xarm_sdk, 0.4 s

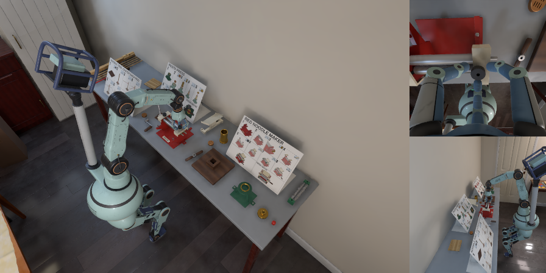R 426 -25 150, 0 0 -100, -54 -84 0, 37, tips 0 -26 146, 23 13 146, -23 13 146. Base. Camera -255 -983 1396, 45 47 -76, 71 -70 -2
arm.set_servo_cartesian([425.7, -24.8, 149.7, 179.8, 0.1, -32.5])
arm.set_gripper_position(221)
arm.move_thumb(0.0, -26.4, 146.1)
arm.move_index(23.4, 13.4, 146.1)
arm.move_middle(-22.6, 13.0, 146.3)
base.move(0.0, 0.0, 0.0)

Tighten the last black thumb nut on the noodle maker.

arm.set_servo_cartesian([425.8, -24.5, 150.4, 179.9, 0.3, 15.4])
arm.set_gripper_position(226)
arm.move_thumb(0.0, -26.2, 146.1)
arm.move_index(24.1, 14.1, 146.1)
arm.move_middle(-22.7, 13.4, 146.2)
base.move(0.0, 0.2, 0.0)
